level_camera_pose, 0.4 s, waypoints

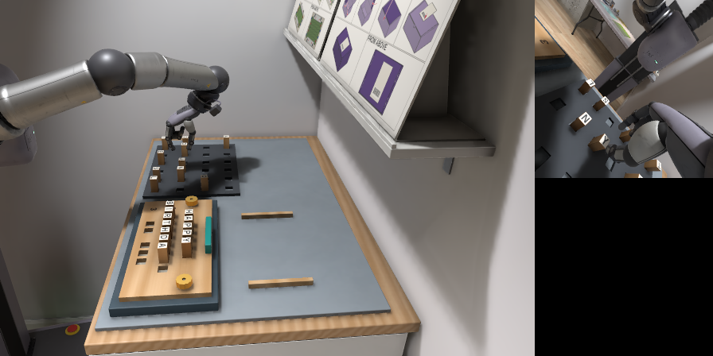R -219 460 1039, 0 100 -1, -99 0 -12, 16, tips 12 19 104, 13 59 105, 6 36 62, -8 34 55. Base. Camera 552, 1 47 88, 100 -3 0
R445615510500600499401500488016t500500500i500500500m500500500r500500500 B500500500

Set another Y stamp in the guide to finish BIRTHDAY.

R445625510500600500401500488017t500499500
